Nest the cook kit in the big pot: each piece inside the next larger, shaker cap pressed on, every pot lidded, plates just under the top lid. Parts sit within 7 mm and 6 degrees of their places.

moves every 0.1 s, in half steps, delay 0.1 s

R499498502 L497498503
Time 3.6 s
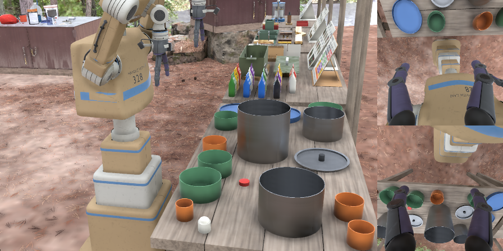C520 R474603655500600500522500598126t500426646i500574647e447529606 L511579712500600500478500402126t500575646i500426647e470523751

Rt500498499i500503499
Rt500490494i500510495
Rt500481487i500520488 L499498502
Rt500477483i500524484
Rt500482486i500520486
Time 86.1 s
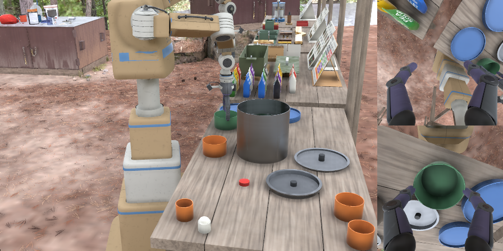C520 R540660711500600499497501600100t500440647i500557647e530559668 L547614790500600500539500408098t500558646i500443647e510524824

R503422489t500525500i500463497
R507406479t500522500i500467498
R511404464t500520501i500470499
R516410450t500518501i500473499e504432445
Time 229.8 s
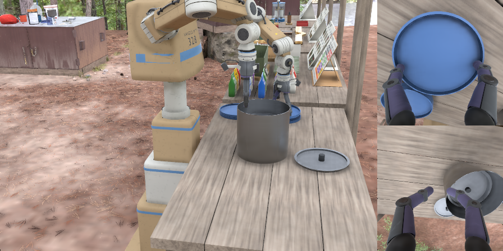C520 R548615611500600500515500599026t500478646i500521646e508525581 L607668737499600503529503404126t500575643i500417642e575564766

L497486503i500484489
L497464503
L495440503500502500500i500483489
L493418504500504500500
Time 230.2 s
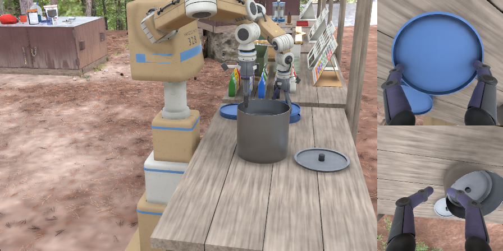C520 R548615611500600500515500599026t500478646i500521646e508525581 L606661737500600503528503404126t500575643i500417641e576559769

L489406505498508501500
L486402504499510502500
L483402505499512502500
L481402507498512501500i500483489
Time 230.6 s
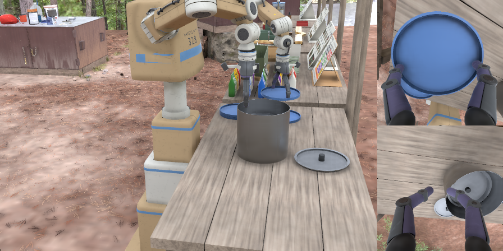C520 R548614611500600500515500599026t500478646i500521646e508526581 L604641737500600502522502402126t500575644i500417641e576545776

L481404505498512501500t500511496
L483410505498510501500t500511495
L485426504501508502500
L488444503501508502500t500512494i500483488
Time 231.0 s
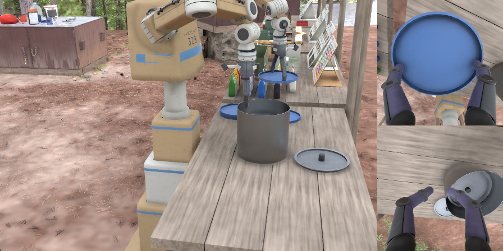C520 R548614611500600500515500599026t500478646i500521646e508526581 L601622738500600500514500401126t500575644i500416641e574533781

L492464502e491472498
L495482503t500513494
L497494503500500500500
Lt500513494
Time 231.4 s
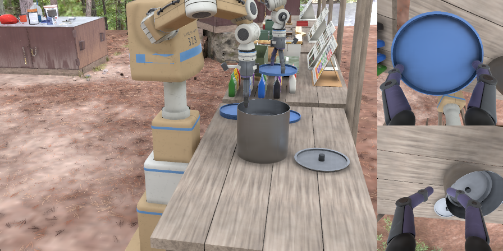C520 R548615611500600500515500599026t500478646i500521646e508526581 L600618738500600500512500401126t500575644i500417640e573529781

hold
Lt500514494
hold
L498498499t500514493
hold
Lt500514492i500481488
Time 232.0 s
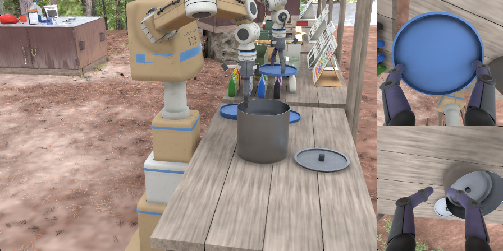C520 R548614611500600500515500599026t500478646i500521646e508526581 L600618738500600500512500401126t500576644i500417641e573530781

Lt500515492
hold
B500499499
Li500480487 B499494495
Lt500515492 B496485488
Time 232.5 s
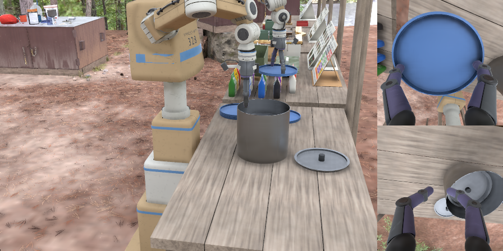C520 R548614610500600500515500599026t500478646i500521646e508526581 L600618737500600500512500401126t500576643i500417641e573530781

B492473480
L492494494 B489463472
Li500479486 B487456466
B485451462
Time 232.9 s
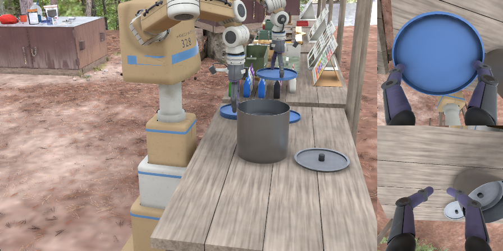C520 R532615592500600500523500597026t500478646i500521646e489526565 L594618714500600500503500400126t500576643i500418641e570529759

B484446459
Lt500516493 B484446459
Li500478486 B485448460
Li500478485 B486453464
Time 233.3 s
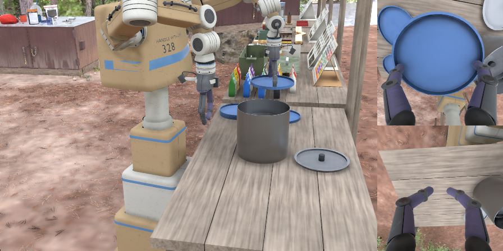C520 R505615566500600500535500594026t500478646i500521646e460526545 L582618680500600500492500400126t500576644i500418642e564530728

B488460469
L500498506t500516491 B491470477
Lt500517490i500477481 B494480485
Li500475479 B497491493
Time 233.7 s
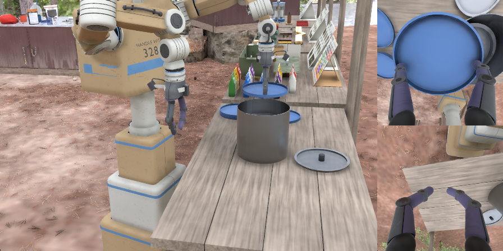C520 R488615553500600500541500591026t500478646i500521646e444525536 L573618661500600501485501401126t500575644i500418644e559530712

Lt500518490i500475477
Li500475477
Li500477478
Lt500518491i500480479
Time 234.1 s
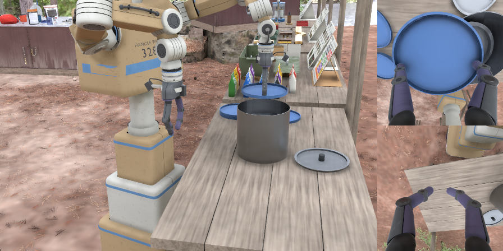C520 R487614553499600500542500591026t500478646i500521646e440526535 L572618660500600500484500401126t500575643i500417644e558530709

Li500484481
Lt500517492i500483481
Li500483481
Li500482480
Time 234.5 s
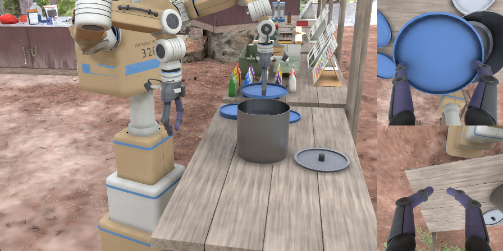C520 R487615552500600500542500591026t500478646i500521646e440526534 L572618660500600500484500401126t500576643i500419645e558530709

Li500482480
Lt500515493i500482480
Li500482480
Lt500514493i500482480
Lt500514493i500482480
Li500482480
Li500482480
Lt500514493i500482480
Li500482480
Li500482481
Li500482481
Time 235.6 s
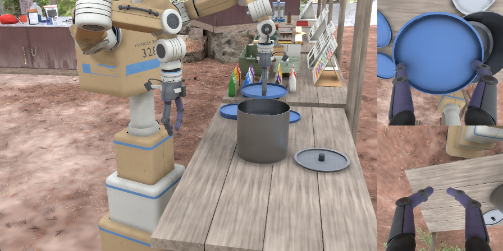C520 R487614552500600500542500591026t500478646i500521646e440526534 L572618660500600500484500401126t500575644i500418644e558530709

Lt500514494i500482481
Li500482481
Lt500513494i500482481
Li500483481
Li500483481
Li500483481
Li500483481
Lt500514493i500483481
Li500483481
Li500483481
Li500483481
Li500483481
L495498491t500513493i500483481
L491498467i500483481
L488496439i500483481
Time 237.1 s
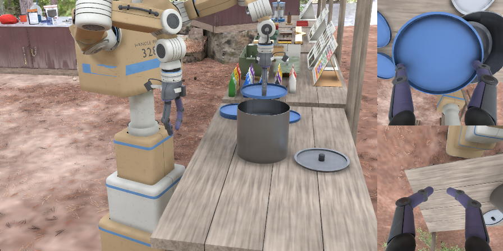C520 R487614552500600500542500591026t500478646i500521646e440526535 L571618657500600500484500401126t500575643i500417644e557530706

L484496417t500513494i500483481
L483502413t500512495i500483481
L486512431498500499500t500511496i500483481
L491522459i500483481
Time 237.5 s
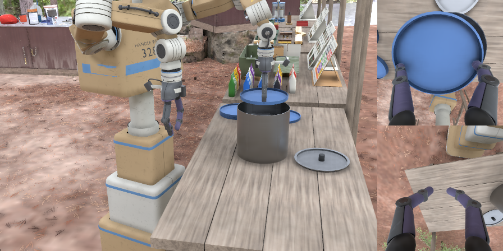C520 R487615552500600500542500591026t500478646i500521646e440526535 L569619641500600501484501401126t500574643i500417644e553532692

L496530485i500483481
L498534499498500501500i500484482
L499534502i500484482
L499540502i500484482
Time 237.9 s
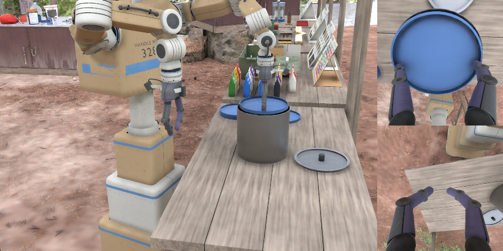C520 R487614552500600500542500591026t500478646i500521646e440526535 L568627637499600500484500401126t500573644i500416643e551538686

L497552503i500484482
L497554505t500501502i500510500
L500546506i500513502
L500528506t500499502i500513503
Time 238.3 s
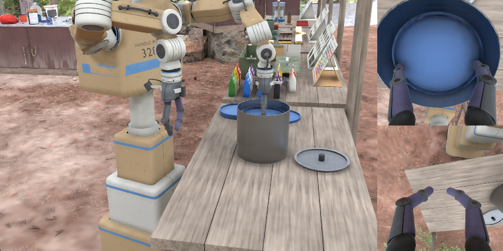C520 R487615552500600500542500591026t500478646i500521646e440526534 L568638637500600500484500401126t500576645i500424645e552545685

L498512507t500496501i500504502
Li500504501
hold
Lt500497501i500503501
L499498504t500488504i500519505
